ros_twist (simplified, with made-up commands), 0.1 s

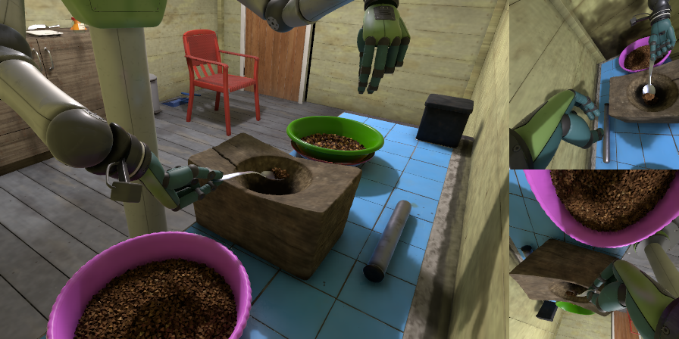R 646 -74 163, 7 100 -6, -15 -4 -99, 0, tips 15 40 124, 17 51 125, 6 45 63, -10 43 56, -22 42 51. L 713 218 306, 1 1 -100, -71 70 0, 23, tips 15 -28 125, 23 -66 126, 6 -66 125, -10 -40 66, -21 -39 59. Camera 1055 -327 448, -67 56 -48, 62 78 4

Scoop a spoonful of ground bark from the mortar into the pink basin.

right_twist: {linear: {x: -0.017, y: -0.047, z: 0.060}, angular: {x: 0.51, y: 0.02, z: -0.14}}
right_gripper: {position: 0.000}
right_thumb: {thumb_x: 0.000, thumb_y: 0.000, thumb_z: 0.000}
right_index: {index_x: 0.000, index_y: 0.000, index_z: 0.000}
right_middle: {middle_x: 0.000, middle_y: 0.000, middle_z: 0.000}
right_ring: {ring_x: 0.000, ring_y: 0.000, ring_z: 0.000}
right_little: {little_x: 0.000, little_y: 0.000, little_z: 0.000}
left_twist: {linear: {x: 0.000, y: 0.000, z: 0.000}, angular: {x: 0.00, y: 0.00, z: 0.00}}
left_gripper: {position: 0.023}
left_thumb: {thumb_x: 0.000, thumb_y: 0.000, thumb_z: 0.000}
left_index: {index_x: 0.000, index_y: 0.000, index_z: 0.000}
left_middle: {middle_x: 0.000, middle_y: 0.000, middle_z: 0.000}
left_ring: {ring_x: 0.000, ring_y: 0.000, ring_z: 0.000}
left_little: {little_x: 0.000, little_y: 0.000, little_z: 0.000}
